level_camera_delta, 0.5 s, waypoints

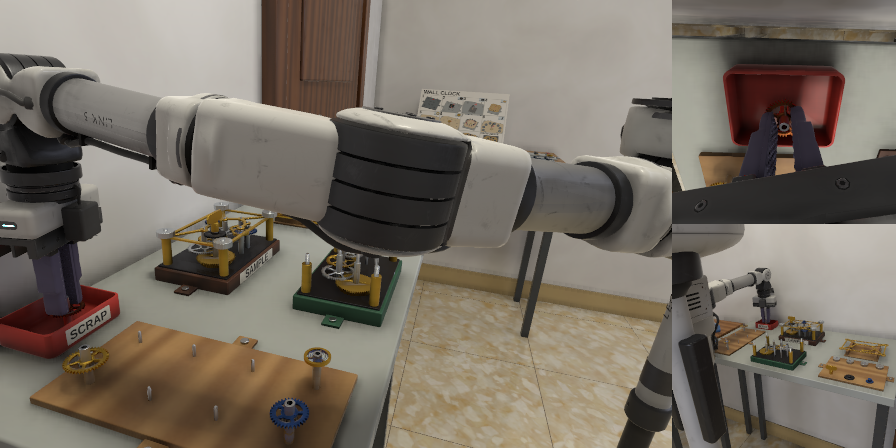R -294 252 422, -1 100 0, 3 0 100, 15. Base. Camera 294, 2 33 94, 100 -6 0

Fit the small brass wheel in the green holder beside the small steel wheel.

R511470487499492500500 B500500500
